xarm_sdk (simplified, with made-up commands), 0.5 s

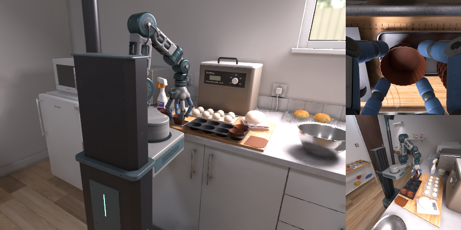R 388 38 918, 0 0 -100, 75 66 0, 64, tips 0 -41 158, 41 0 159, 0 42 159, -42 0 158. Base. Camera -632 -446 1281, 85 43 -31, 46 -89 2
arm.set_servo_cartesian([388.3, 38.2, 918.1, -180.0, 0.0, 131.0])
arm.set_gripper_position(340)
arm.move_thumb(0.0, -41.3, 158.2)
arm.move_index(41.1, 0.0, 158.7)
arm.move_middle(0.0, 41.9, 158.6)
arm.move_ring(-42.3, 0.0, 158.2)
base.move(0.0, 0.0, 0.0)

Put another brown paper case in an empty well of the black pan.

arm.set_servo_cartesian([389.1, 35.1, 940.2, -180.0, 0.0, 131.0])
arm.set_gripper_position(261)
arm.move_thumb(0.0, -40.1, 156.8)
arm.move_index(38.0, 0.0, 157.0)
arm.move_middle(0.0, 38.6, 156.9)
arm.move_ring(-40.1, 0.0, 157.0)
